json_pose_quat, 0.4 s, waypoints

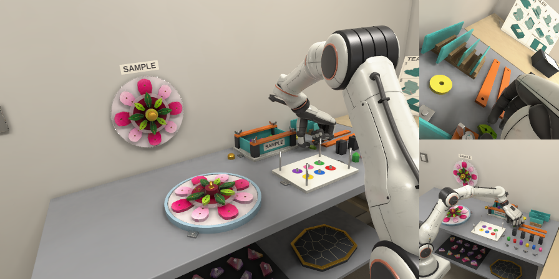R 656 -369 6, 0 0 -100, -2 -100 0, 8, tips 25 45 155, 25 88 157, 9 62 105, -14 57 94, -30 56 84. Base. Camera -64 338 426, 88 -34 -34, -39 -91 -11
{"arm": {"position": [0.656, -0.369, 0.006], "rotation": [0.000, -1.000, 0.009, 0.000], "gripper": 0.008, "thumb": [0.025, 0.045, 0.155], "index": [0.025, 0.088, 0.157], "middle": [0.009, 0.062, 0.105], "ring": [-0.014, 0.057, 0.094], "little": [-0.030, 0.056, 0.084]}, "base": [0.000, 0.000, 0.000]}

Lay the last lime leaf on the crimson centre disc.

{"arm": {"position": [0.655, -0.369, 0.003], "gripper": 0.002, "thumb": [0.025, 0.053, 0.155], "index": [0.026, 0.083, 0.157], "little": [-0.029, 0.056, 0.085]}}
